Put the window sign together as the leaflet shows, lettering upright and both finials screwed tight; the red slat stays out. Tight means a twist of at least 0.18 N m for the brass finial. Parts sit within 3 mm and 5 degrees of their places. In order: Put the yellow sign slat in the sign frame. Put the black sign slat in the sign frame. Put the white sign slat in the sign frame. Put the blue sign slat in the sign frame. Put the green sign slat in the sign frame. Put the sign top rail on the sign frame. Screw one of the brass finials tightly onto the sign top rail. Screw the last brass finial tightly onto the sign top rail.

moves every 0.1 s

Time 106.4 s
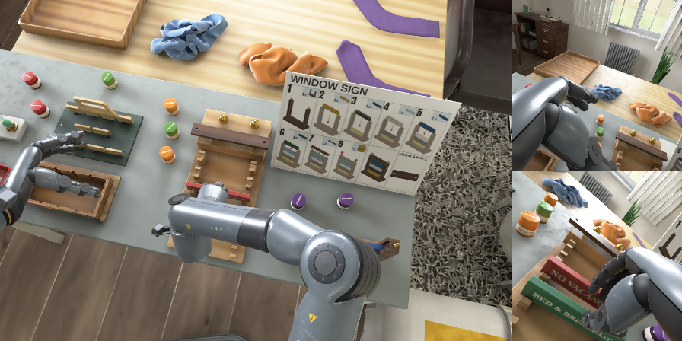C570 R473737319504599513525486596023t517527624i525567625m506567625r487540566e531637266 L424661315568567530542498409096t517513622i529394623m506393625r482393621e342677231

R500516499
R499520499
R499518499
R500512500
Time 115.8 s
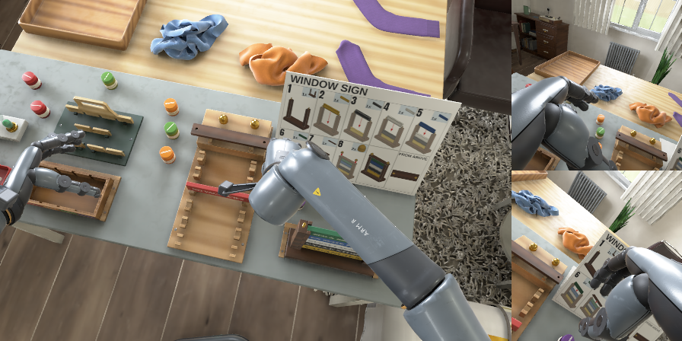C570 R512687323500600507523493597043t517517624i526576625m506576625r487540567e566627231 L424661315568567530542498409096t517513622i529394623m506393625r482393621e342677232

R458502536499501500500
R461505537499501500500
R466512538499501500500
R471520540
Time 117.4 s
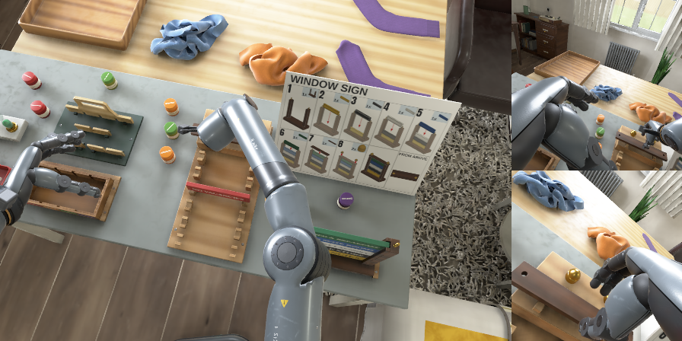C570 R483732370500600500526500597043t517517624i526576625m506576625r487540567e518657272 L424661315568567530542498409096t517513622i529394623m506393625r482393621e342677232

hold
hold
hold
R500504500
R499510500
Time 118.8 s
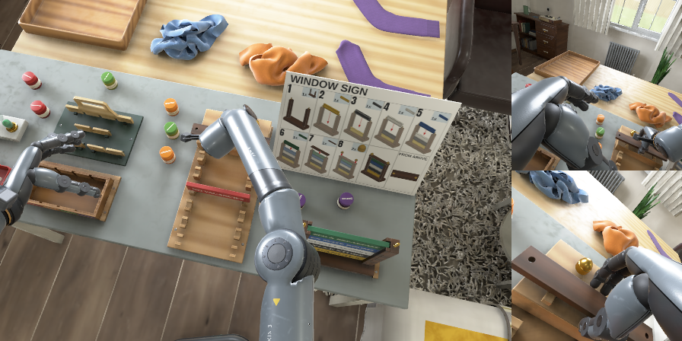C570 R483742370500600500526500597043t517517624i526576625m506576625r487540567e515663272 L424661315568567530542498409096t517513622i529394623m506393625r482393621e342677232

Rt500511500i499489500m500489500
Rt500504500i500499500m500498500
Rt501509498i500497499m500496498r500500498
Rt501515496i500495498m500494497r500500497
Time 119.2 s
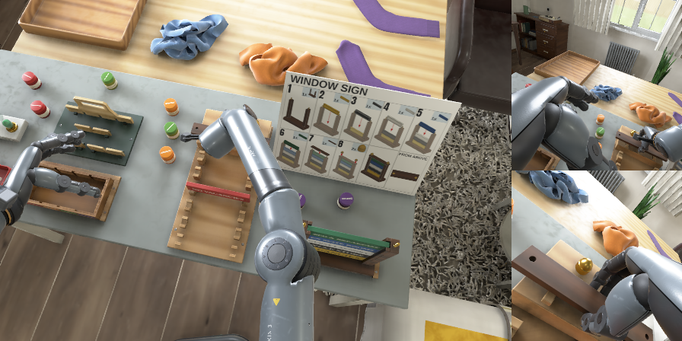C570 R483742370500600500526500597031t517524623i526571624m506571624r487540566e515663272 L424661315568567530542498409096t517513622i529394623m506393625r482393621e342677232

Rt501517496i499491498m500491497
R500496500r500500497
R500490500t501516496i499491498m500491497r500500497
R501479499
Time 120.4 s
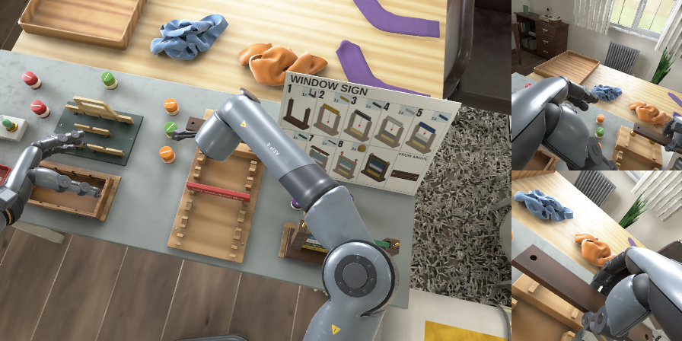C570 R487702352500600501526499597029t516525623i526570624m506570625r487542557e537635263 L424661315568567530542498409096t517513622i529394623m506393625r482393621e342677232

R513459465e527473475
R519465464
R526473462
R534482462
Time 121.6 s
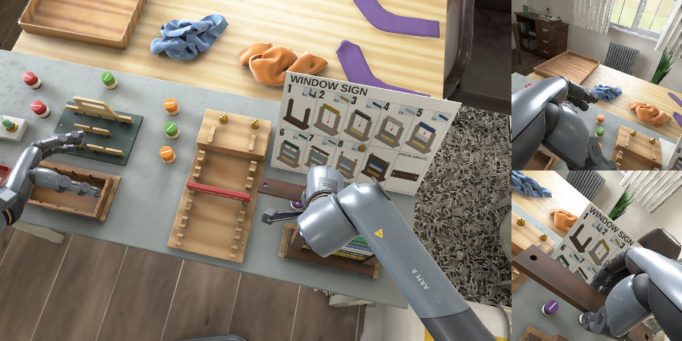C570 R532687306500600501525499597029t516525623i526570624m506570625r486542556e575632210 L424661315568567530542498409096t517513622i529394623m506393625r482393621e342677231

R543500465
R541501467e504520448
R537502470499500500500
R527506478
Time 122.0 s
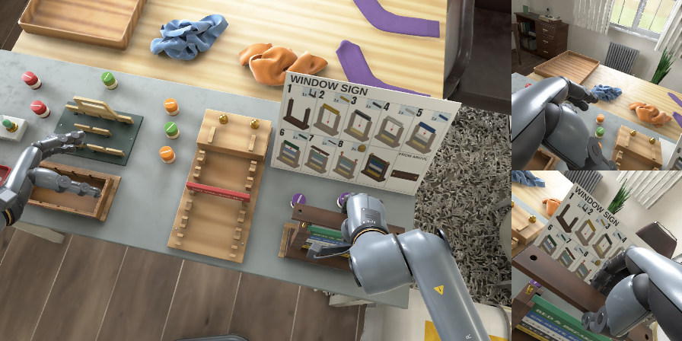C570 R549688292500600501525499597029t516525623i526570624m506570625r486542556e577640188 L424661315568567530542498409096t517513622i529394623m506393625r482393621e342677231

R515511488
R505510496
R500505500
R500502500499501500500
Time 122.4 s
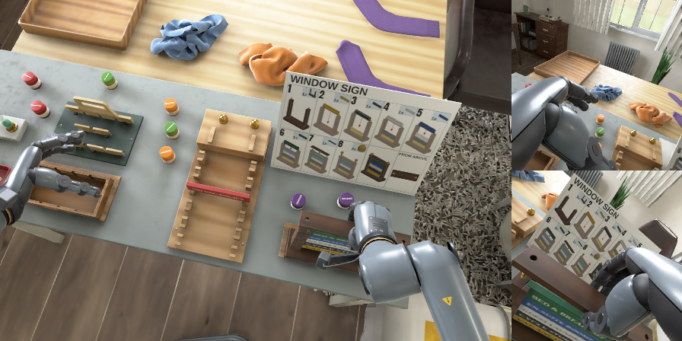C570 R551691291500600500525500597029t516525623i526570624m506570625r486542556e577641183 L424661315568567530542498409096t517513622i529394623m506393625r482393621e342677232

R500500500
hold
R499502499501499499500
R499507499502498498500
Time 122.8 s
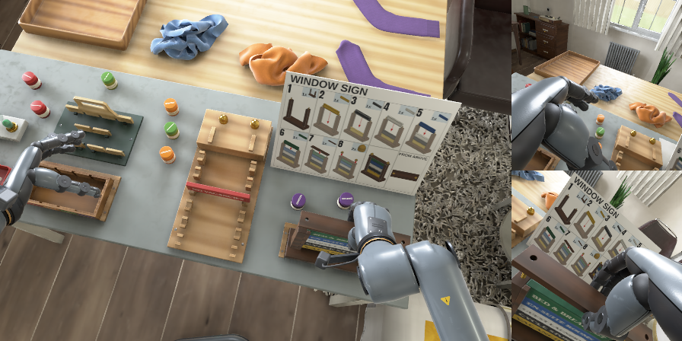C570 R551692290501600501525499597029t516525623i526570624m506570625r486542556e577641183 L424661315568567530542498409096t517513622i529394623m506393625r482393621e342677231

R499510499502499498500
R499508499
R499506499
R500505500
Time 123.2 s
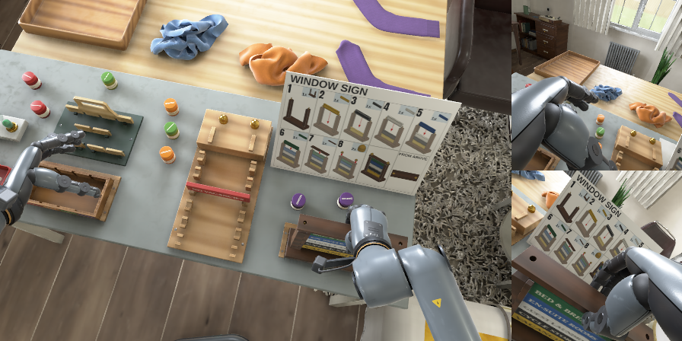C570 R551696290502600502525498597029t516525623i526570624m506570625r486542556e576641183 L424661315568567530542498409096t517513622i529394623m506393625r482393621e342677231

R500504500t503517496m500491497
hold
hold
hold
R500504500
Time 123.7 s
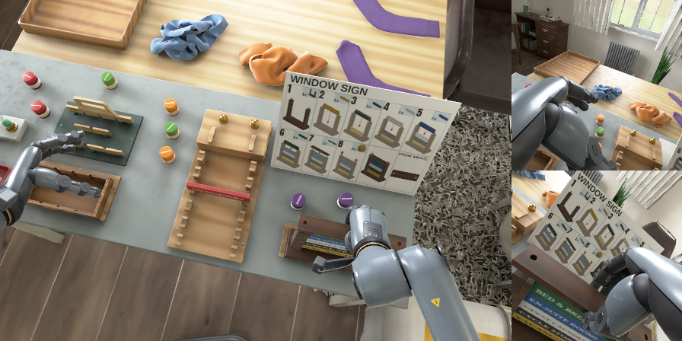C570 R551696290502600502525498597029t517525623i526570624m506570625r486542556e576641183 L424661315568567530542498409096t517513622i529394623m506393625r482393621e342677231

R500508500
R500509500
R500508500
R500506500
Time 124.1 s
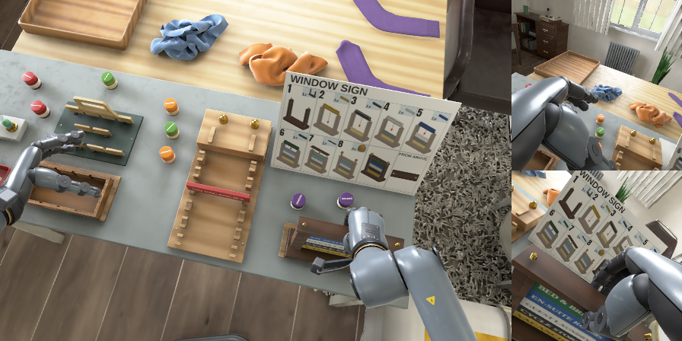C570 R551700290502600502525498597029t517525623i526570624m506570624r486542556e576640183 L424661315568567530542498409096t517513622i529394623m506393625r482393621e342677232

R500504500
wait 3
R500502500t501508498i500496499m500495498
Rt500501500i500500501m500499500
Rt500499500i500501500m500501500
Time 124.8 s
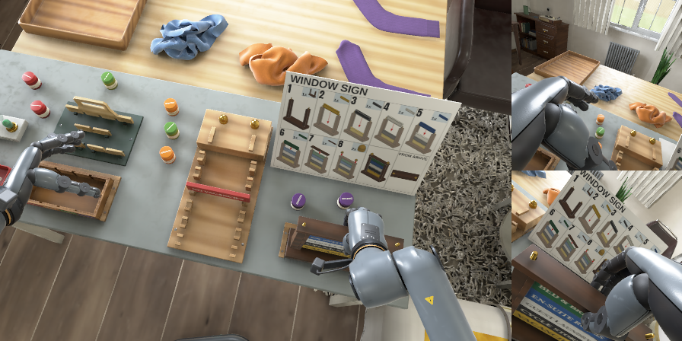C570 R551701290502600502525498597031t517524623i526571625m506571625r486542556e576640184 L424661315568567530542498409096t517513622i529394623m506393625r482393621e342677232

Rt500499500i500502500m500502500
R500500499t500498500i500502500m500502500
R500498500t500498500i500503500m500503500
R500494500t500495500i500505500m500504500r500499504
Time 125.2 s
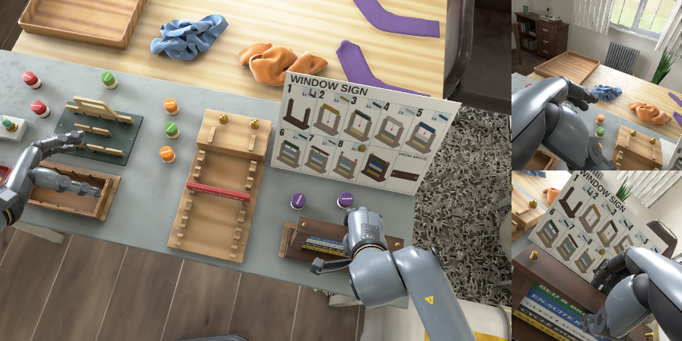C570 R551701290502600502525498597036t517521623i526573625m506574625r486542556e576640183 L424661315568567530542498409096t517513622i529394623m506393625r482393621e342677231

R499490500i500503500r500498506
R499483500i500502500r500497507e501505496
R500476500r500499506
R500472500r500500504
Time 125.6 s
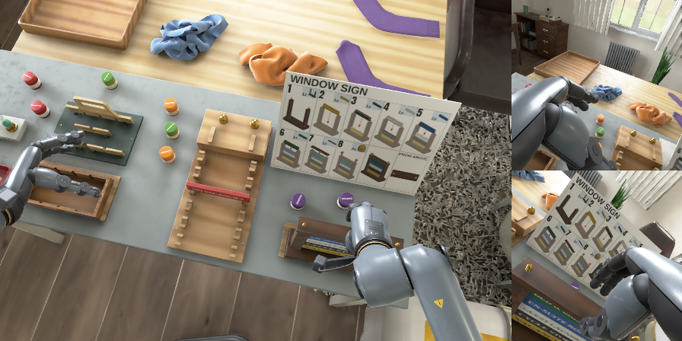C570 R551692290502600502525498597042t516518623i526576625m506576625r487540564e577642183 L424661315568567530542498409096t517513622i529394623m506393625r482393621e342677231

R500474500r500501503
R500480500
R500487500r500500501
R501494500
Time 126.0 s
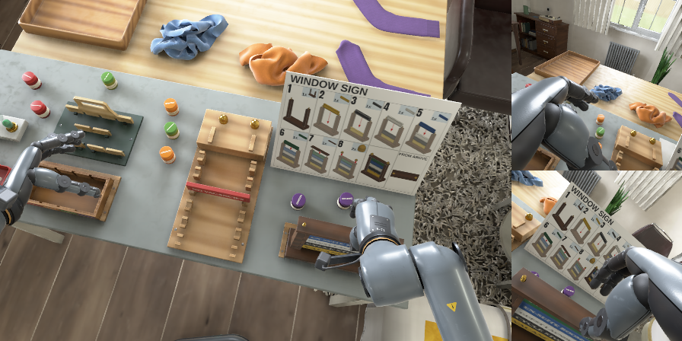C570 R551685290502600502525498597042t516518623i526576625m506576625r487540567e576641183 L424661315568567530542498409096t517513622i529394623m506393625r482393621e342677231

hold
R500500500
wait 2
R500496500e500498500 L500496500e500495500
R500488500e500490500 L500488500e500488500
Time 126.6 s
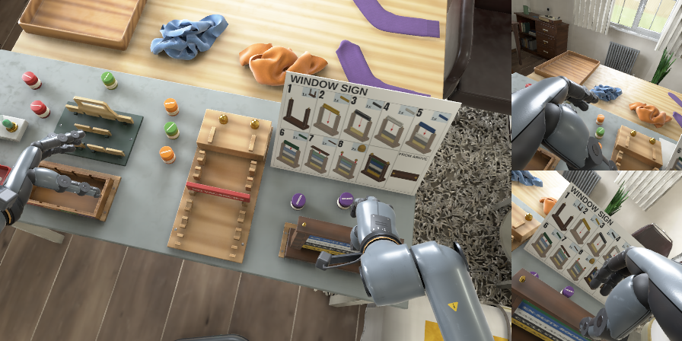C570 R551685290502600502525498597042t516518623i526576625m506576625r487540567e576641183 L424661315568567530542498409096t517513622i529394623m506393625r482393621e342676231

R500481500e500482500 L500480500e500481500
R500475499e500478500 L500475499e500477501
R500474499e500478500 L500475499e500476501
R500475500e500478500 L500475500e500477501
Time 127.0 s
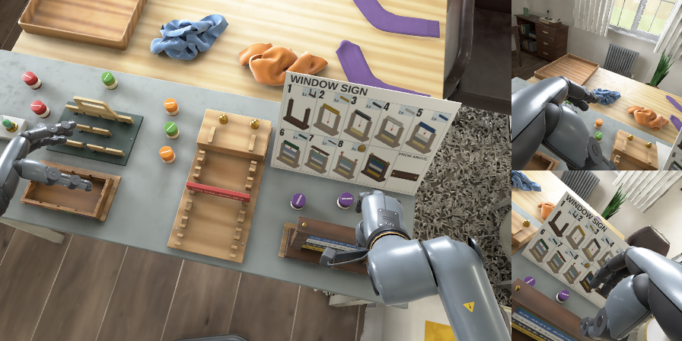C570 R551674290502600502525498597042t516518623i526576625m506576625r487540567e577633183 L424650315568567530542498409096t517513622i529394623m506393625r482393621e342667232

R500477500e500479500 L500477500e500478501
R500481500e500480500 L500480500e500480500
R500481500e500480500 L500481500e500480499
R500480500e500478500 L500480500e500480499
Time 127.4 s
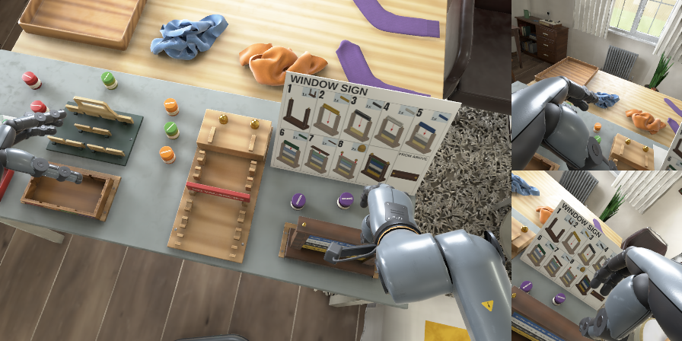C570 R551665290502600502525498597042t516518623i526576625m506576625r487540567e577624183 L424641315568567530542498409096t517513622i529394623m506393625r482393621e342658232

R500484500e500478500 L500484499e499482497
R499492500e500487500 Le500490498
L500499500
hold
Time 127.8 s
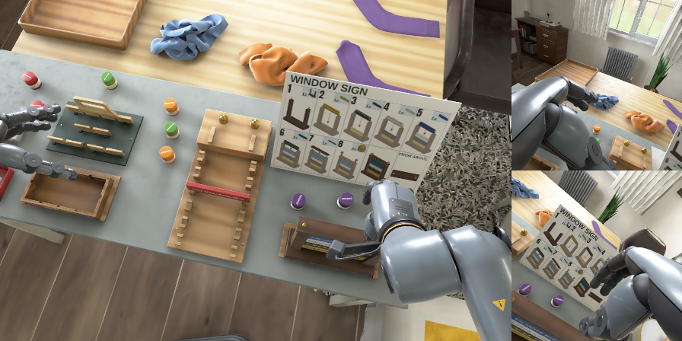C570 R551661290502600502525498597042t516518623i526576625m506576625r487540567e577618183 L424637314568567530542498409096t517513622i529394623m506393625r482393621e342653231

hold
hold
hold
B500500505
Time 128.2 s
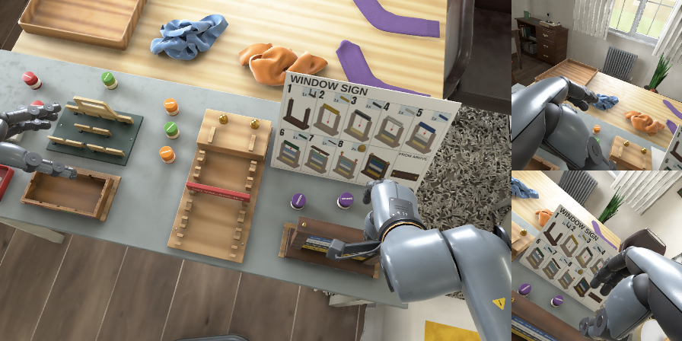C570 R551661290502600502525498597042t516518623i526576625m506576625r487540567e577618183 L424637315568567530542498409096t517513622i529394623m506393625r482393621e342653231

B500500515
R500500500 B500500528
L498500500 B500500541
R497499501 L496500500 B500500552
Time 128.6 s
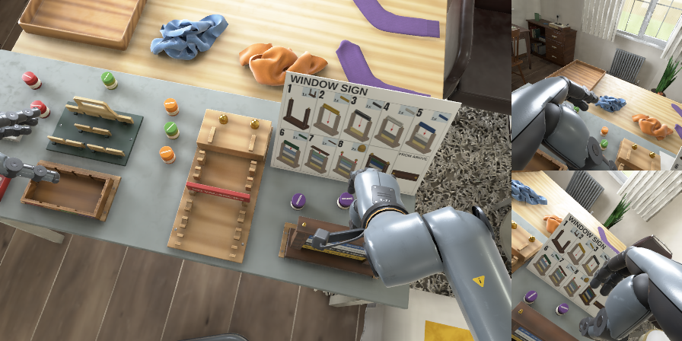C570 R543661297502600502518498598042t516518623i526576625m506576625r487540567e576618191 L414637312565567535548498412096t517513622i529394623m506393625r482393621e338653223

B500500561
B500500567
R499500500500499500500 B500500572
B500500577
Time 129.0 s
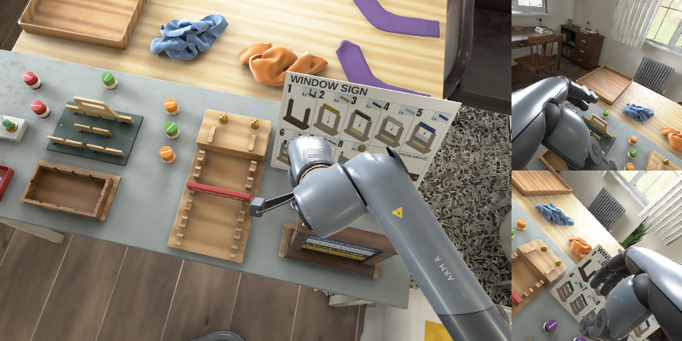C570 R516661312501600502498498600042t516518623i526576625m506576625r487540567e570618215 L387637302558567547564498423096t517513622i529394623m506393625r482393621e330653199

L500500499 B500500579
B500500579
B500500576
B500500571
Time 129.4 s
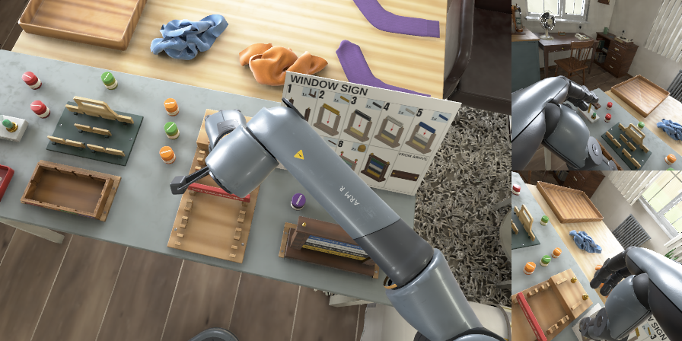C570 R482661322501600502474498597042t516518623i526576625m506576625r487540567e557618240 L359637282545567559580498440096t517513622i529394623m506393625r482393621e327653170

B500500564
B500500556
R502500500 B500500546
L501499501 B500500535
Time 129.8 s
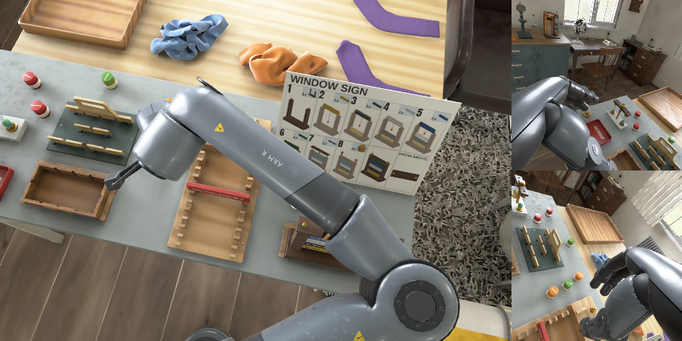C570 R456661325501600503458498591042t516518623i526576625m506576625r487540567e544618257 L342637264535567566589498455096t517513622i529394623m506393625r482393621e330653148

R502500500 B500500523
L502500501 B500500510
R502500500500501500500 L502500502 B505500502
B515500499
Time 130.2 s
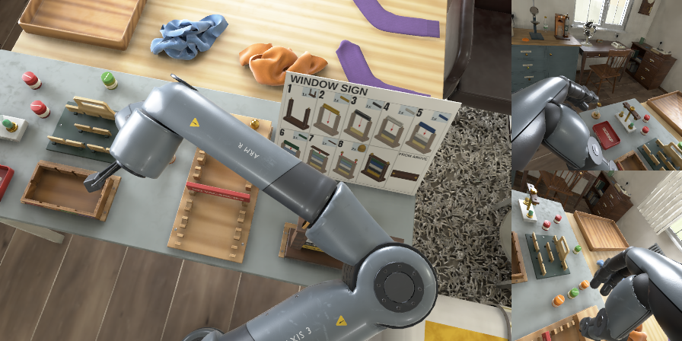C570 R450661324500600503454498589042t516518623i526576625m506576625r487540567e540618260 L338637259532567567591498459096t517513622i529394623m506393625r482393621e331653143

L499500502 B527500499
R496502504 B539500499
B550500500
B557500500
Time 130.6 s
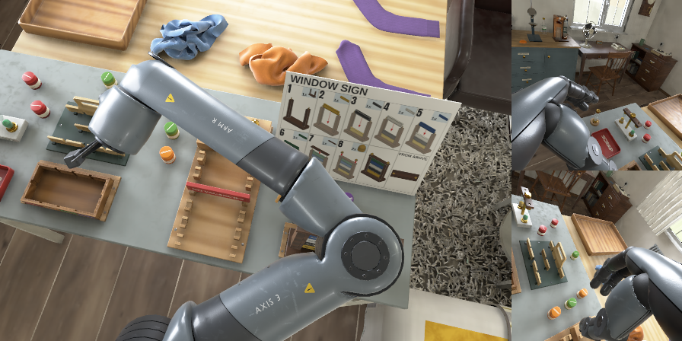C570 R442661333500600503455497589042t516518623i526576625m506576625r487540567e529618271 L330636268532567567591498459096t517513622i529394623m506393625r482393621e319653155

B562500500
B565500500
B565500500
B561500500
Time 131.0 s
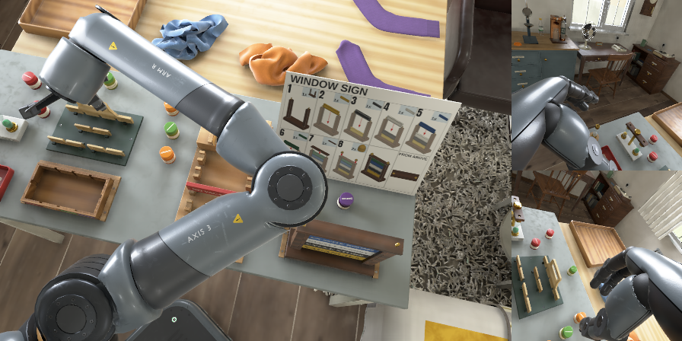C570 R420661355500600503455498589042t516518623i526576625m506576625r487540567e509618290 L308637290532567567591498459096t517513622i529394623m506393625r482393621e300653174

B555500500
B548500500
B538500500
B526500500
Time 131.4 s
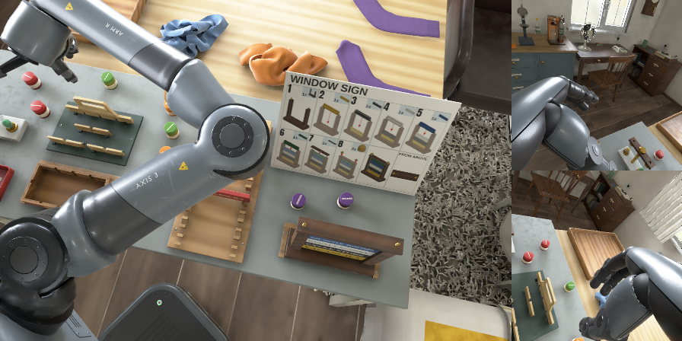C570 R404661370501600502455498589042t516518623i526576625m506576625r487540567e494618305 L292638306532567567591497459096t517513622i529394623m506393625r482393621e285653188

B514500500
B504500497
B499500490
B499500480
